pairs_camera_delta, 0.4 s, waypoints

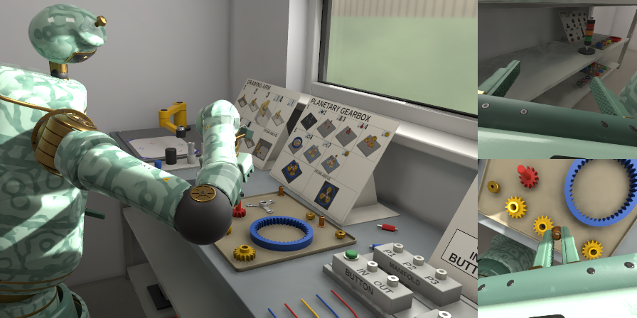R -15 91 1055, 14 82 56, 90 13 -41, 13. L -487 224 1479, 95 17 -28, -33 51 -80, 110. Base. Camera 1276, 1 -95 -30

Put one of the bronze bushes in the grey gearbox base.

R: position x=-43 y=-41 z=+128 rotation rx=+0.1 ry=+3.4 rz=+1.4 grip=-13 | L: position x=+0 y=+0 z=+0 | base forward=+0 left=+0 turn_left=+0.0
